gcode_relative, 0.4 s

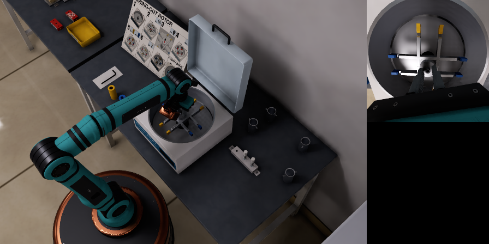R 503 -49 161, 0 0 -100, 18 -98 0, 21. Base. Camera -119 -803 1709, 33 39 -86, 71 -70 -5

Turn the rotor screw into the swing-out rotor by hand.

G91 G1 X-0.2 Y0.4 Z-0.1 A0.1 B0.1 C41.4 S20.7
